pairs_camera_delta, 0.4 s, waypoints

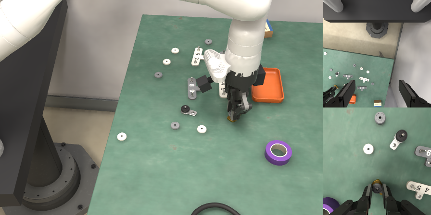R 175 1 922, 3 67 74, -19 -72 66, 21. L -101 -430 941, 3 67 74, -3 -74 67, 85. Camera 730, -3 -67 -74

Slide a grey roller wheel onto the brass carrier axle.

R: position x=+0 y=+3 z=+3 grip=-10 | L: position x=+0 y=+0 z=+0
